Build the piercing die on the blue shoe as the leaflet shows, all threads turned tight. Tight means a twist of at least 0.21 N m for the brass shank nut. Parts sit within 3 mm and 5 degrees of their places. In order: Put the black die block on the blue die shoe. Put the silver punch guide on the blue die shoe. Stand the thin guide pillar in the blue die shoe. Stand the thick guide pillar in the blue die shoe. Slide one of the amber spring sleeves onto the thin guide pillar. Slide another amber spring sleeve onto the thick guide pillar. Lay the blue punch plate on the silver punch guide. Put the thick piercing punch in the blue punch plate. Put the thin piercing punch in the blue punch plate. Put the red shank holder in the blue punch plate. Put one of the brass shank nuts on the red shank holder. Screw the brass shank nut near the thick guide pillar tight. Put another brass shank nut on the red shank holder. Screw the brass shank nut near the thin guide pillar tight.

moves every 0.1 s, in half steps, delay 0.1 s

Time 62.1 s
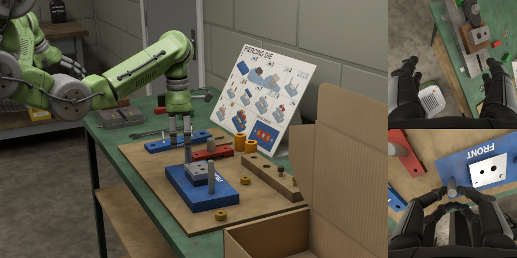C520 R485626575500600500506500400014t518485647i518515646m482507646r482496646e423580532 L378613702532587537594466499126t518574647i518426647m482426647r482574647e363600614

Rt500499500i500502500m500501500r500498500
Rt500499500i500502500m500502500
R500496498t500498500i500503500m500503500r500498500
R502482500500500498500t500492500i500508500m500513500r500488500
R507466507501500496500t500487500i500513500m500518500r500479500
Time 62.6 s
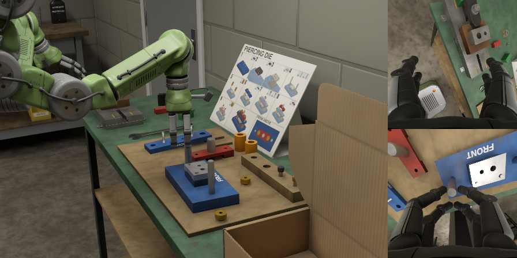C520 R485625576500600500506500400021t518482647i518519647m482511647r482493646e423580532 L378613702532587537594466499126t518574647i518426647m482426647r482574647e363600614

R521458522502500486500t500485500i500516500m500520500r500477500
R538456539502498476500t500491500i500510500
R552472553503498470500t500497500i500504500r500491500
R562492565504498464500
R565510568505498460500i500499500
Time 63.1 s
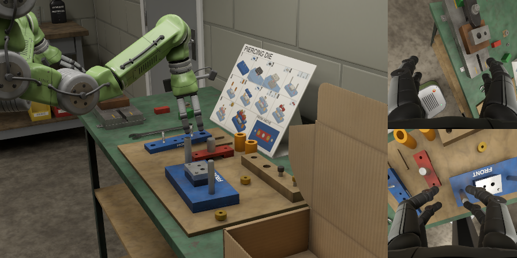C520 R495616586519598502507501400050t518467647i518533647m482532647r482469647e426578536 L378613702532587537594466499126t518574647i518426647m482426647r482574647e363600614

R565522568505498458500
R563526568505496458500
R564528566505496458500
R564530566505498458500
R564530566505498460500
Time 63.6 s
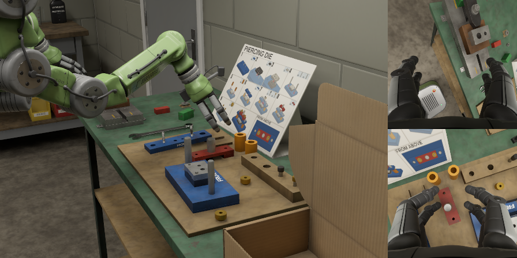C520 R514622605553584506510500400049t518467647i518533647m482532647r482468647e429583545 L378613702532587537594466499126t518574647i518426647m482426647r482574647e363600614

R562528563505498460500
R557528558504498462500
R540530541503496472500
R520530524503496484500
R507520507
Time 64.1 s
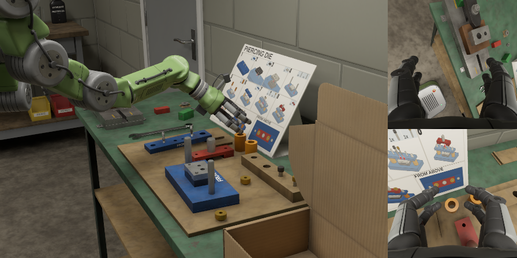C520 R529630621576565508511499401049t518467647i518533647m482532647r482468647e433583555 L378614703532587537594466499126t518574647i518426647m482426647r482574647e363600614

R502508498
R499504496500500498500
R499502496
hold
hold
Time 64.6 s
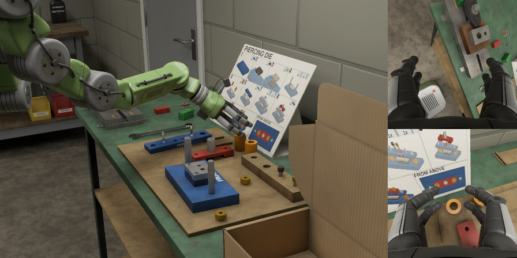C520 R530632622577563509512500401049t518467647i518533647m482532647r482468647e434583556 L378613702532587537594466499126t518574647i518426647m482426647r482574647e363600614

hold
hold
R499498496
hold
R499498496
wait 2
R501514496t500507500i500494500m500494500r500505500
R501530494t500511500i500489500m500489500r500511500
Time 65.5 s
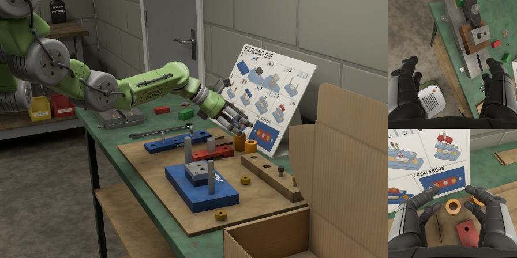C520 R530632621577563509512500401049t518467647i518532647m482532647r482468647e434583556 L378613702532587537594466499126t518574647i518426647m482426647r482574647e363600614

R499530494t500504499i500495499m500495499r500505499
R499520496t500502500i500499500m500499500r500501500
Rt500503500i500497500m500499500r500500501
R499502496t500505499i500494499m500494499r500505499
Rt500508497i500489497m500489497r500511497
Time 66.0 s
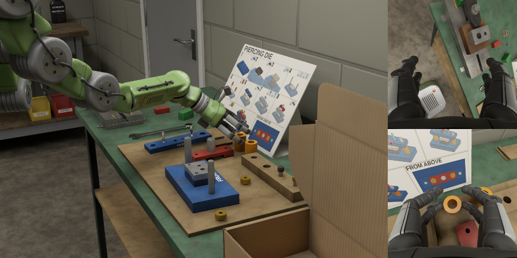C520 R530638621577563509512500401032t518477647i518524647m482526646r482474647e434583556 L378613702532587537594466499126t518574647i518426647m482426647r482574647e363600614

Rt500501500i500500501m500500501r500501500
R498498498t500502500i500498500m500496499r500505499
Rt500504499i500495498m500490497r500510497
Rt500507498i500490496m500487496r500514496
Rt500497501i500503501m500497500r500503500
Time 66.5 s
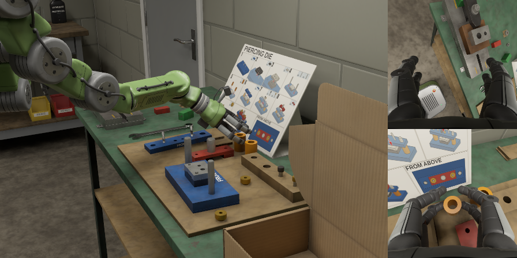C520 R530639621577563509512500401017t518483645i518516645m482523646r482476646e434584556 L378613702532587537594466499126t518574647i518426647m482426647r482574647e363600614

Rt500494502m500497501r500503501
R498494498r500504501
R497480493m500496500r500505500
R496462487502502502500m500495499r500506499
R491444468501510504500
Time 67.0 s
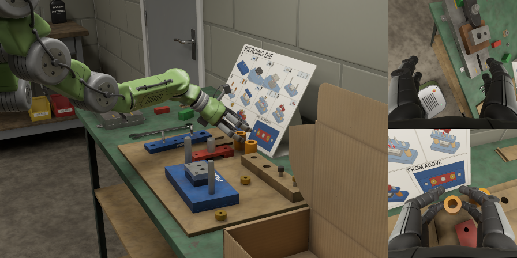C520 R530636620577563509511500401026t518479646i518521646m482524648r482476648e434584555 L378613702532587537594466499126t518574647i518426647m482426647r482574647e363600614

R485432447501516504500m500494498r500506498
R478434427501520506500m500493498r500507498
R474444414499524506500
R471458406499528506500m500493498
R470470402499532506500m500492498r500508497
